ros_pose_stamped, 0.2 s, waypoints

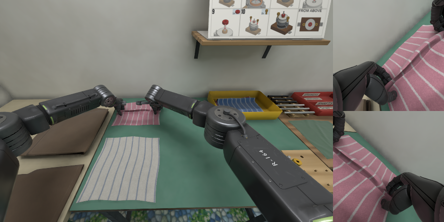R 682 62 12, 2 0 -100, 100 1 2, 23, tips 14 26 102, 18 63 105, 3 60 104, -10 60 102, -24 62 92. L 679 256 12, 1 0 -100, -100 -2 -1, 21, tips 13 -21 103, 17 -52 104, 3 -58 105, -10 -53 102, -23 -55 92. Base. Head 0 40. Camera 138 1 475, 76 0 -65, 0 -100 0
right_pose: {position: {x: 0.6817, y: 0.0624, z: 0.0119}, orientation: {x: 0.702, y: 0.712, z: 0.005, w: 0.005}}
right_gripper: {position: 0.0226}
right_thumb: {thumb_x: 0.0136, thumb_y: 0.0264, thumb_z: 0.1024}
right_index: {index_x: 0.0179, index_y: 0.0631, index_z: 0.1050}
right_middle: {middle_x: 0.0033, middle_y: 0.0601, middle_z: 0.1041}
right_ring: {ring_x: -0.0103, ring_y: 0.0596, ring_z: 0.1023}
right_little: {little_x: -0.0236, little_y: 0.0615, little_z: 0.0920}
left_pose: {position: {x: 0.6789, y: 0.2558, z: 0.0121}, orientation: {x: -0.713, y: 0.702, z: -0.004, w: 0.006}}
left_gripper: {position: 0.0215}
left_thumb: {thumb_x: 0.0127, thumb_y: -0.0209, thumb_z: 0.1035}
left_index: {index_x: 0.0175, index_y: -0.0519, index_z: 0.1042}
left_middle: {middle_x: 0.0033, middle_y: -0.0579, middle_z: 0.1047}
left_ring: {ring_x: -0.0104, ring_y: -0.0534, ring_z: 0.1019}
left_little: {little_x: -0.0229, little_y: -0.0551, little_z: 0.0916}
base: {forward: 0.0000, left: 0.0000, turn_left: 0.000}
head: {pan: 0.000, tilt: 0.699}

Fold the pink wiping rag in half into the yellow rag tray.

right_pose: {position: {x: 0.6820, y: 0.0624, z: 0.0109}, orientation: {x: 0.702, y: 0.712, z: 0.005, w: 0.005}}
right_gripper: {position: 0.0168}
right_thumb: {thumb_x: 0.0133, thumb_y: 0.0293, thumb_z: 0.1028}
right_index: {index_x: 0.0179, index_y: 0.0595, index_z: 0.1050}
right_middle: {middle_x: 0.0033, middle_y: 0.0577, middle_z: 0.1052}
right_ring: {ring_x: -0.0103, ring_y: 0.0579, ring_z: 0.1023}
right_little: {little_x: -0.0236, little_y: 0.0585, little_z: 0.0920}
left_pose: {position: {x: 0.6797, y: 0.2562, z: 0.0103}, orientation: {x: -0.713, y: 0.701, z: -0.005, w: 0.007}}
left_gripper: {position: 0.0110}
left_thumb: {thumb_x: 0.0134, thumb_y: -0.0283, thumb_z: 0.1022}
left_index: {index_x: 0.0175, index_y: -0.0492, index_z: 0.1037}
left_middle: {middle_x: 0.0033, middle_y: -0.0544, middle_z: 0.1047}
left_ring: {ring_x: -0.0104, ring_y: -0.0507, ring_z: 0.1019}
left_little: {little_x: -0.0229, little_y: -0.0524, little_z: 0.0917}
base: {forward: 0.0000, left: 0.0001, turn_left: 0.000}
head: {pan: -0.002, tilt: 0.699}
